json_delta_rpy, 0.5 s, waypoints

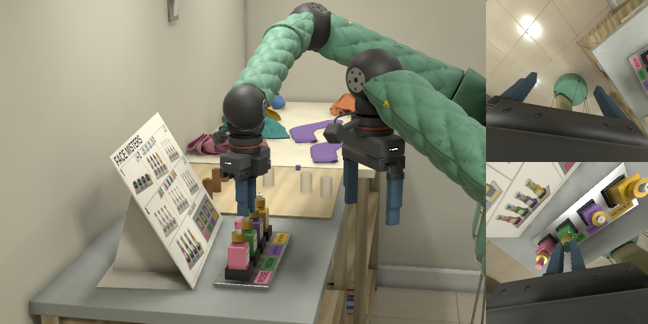R 650 227 127, 0 0 -100, -45 -89 0, 14. L 394 517 236, 0 0 -100, 57 -82 0, 110. Camera 370 1767 642, 18 -95 -26, -98 -18 -1

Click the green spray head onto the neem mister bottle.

{"right": {"position": {"x": 0.0, "y": 0.1, "z": -2.0}, "rotation": {"roll": -0.1, "pitch": 0.3, "yaw": 0.1}, "grip": 0.00}, "left": {"position": {"x": 0.7, "y": 0.4, "z": -0.3}}}
